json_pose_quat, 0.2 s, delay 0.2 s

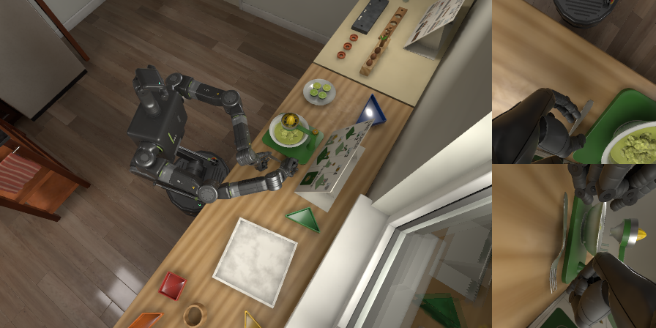R 728 -36 47, 72 25 -65, -35 93 -4, 0, tips 21 44 80, 18 46 124, 6 43 75, -10 40 67, -22 39 60. L 571 -11 80, 61 66 -44, 29 33 90, 26, tips 15 -26 125, 24 -67 126, 6 -67 125, -10 -40 66, -21 -39 59. Base. Camera 707 -600 1387, -17 37 -92, 97 24 -8
{"right": {"position": [0.728, -0.036, 0.047], "rotation": [0.414, -0.171, 0.892, 0.058], "gripper": 0.000, "thumb": [0.021, 0.044, 0.080], "index": [0.018, 0.046, 0.124], "middle": [0.006, 0.043, 0.075], "ring": [-0.010, 0.040, 0.067], "little": [-0.022, 0.039, 0.060]}, "left": {"position": [0.571, -0.011, 0.080], "rotation": [0.193, 0.303, 0.792, 0.493], "gripper": 0.026, "thumb": [0.015, -0.026, 0.125], "index": [0.024, -0.067, 0.126], "middle": [0.006, -0.067, 0.125], "ring": [-0.010, -0.040, 0.066], "little": [-0.021, -0.039, 0.059]}, "base": [0.000, 0.000, 0.000]}

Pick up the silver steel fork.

{"right": {"position": [0.725, -0.037, 0.020], "index": [0.017, 0.047, 0.125], "ring": [-0.010, 0.040, 0.066]}, "left": {"middle": [0.006, -0.067, 0.126], "ring": [-0.010, -0.041, 0.065], "little": [-0.022, -0.039, 0.059]}}
